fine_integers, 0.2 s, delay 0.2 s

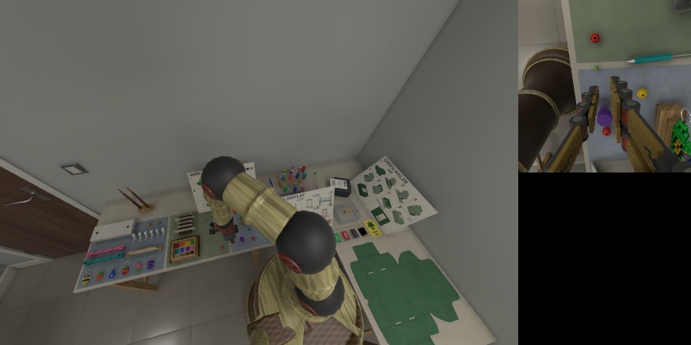R 387 210 84, 0 -1 -100, 99 -12 0, 16. Base. Camera 47 171 1110, 58 -21 -79, -33 -94 0
38705,21050,8382,23465,20784,-183,1634,0,0,0

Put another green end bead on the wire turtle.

37550,22458,3890,23494,20830,-105,1633,20,10,2
